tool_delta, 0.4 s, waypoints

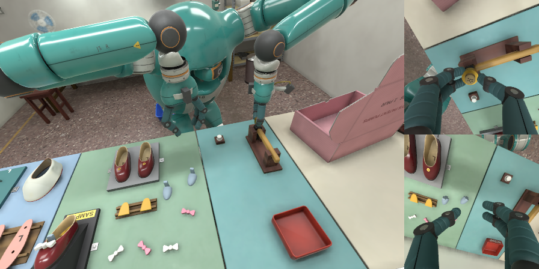R -76 323 376, -1 100 0, 84 1 54, 39, tips 0 -29 146, 12 28 147, -12 28 147. L 150 402 476, 0 100 0, -22 0 -98, 19, tips 0 17 144, 12 -19 146, -12 -17 145. Base. Camera 507, -7 69 72, 99 10 0

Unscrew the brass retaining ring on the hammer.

R500500500500500500501i500501500m500501500 L502500499500500394486t500472484i500525489m500523490
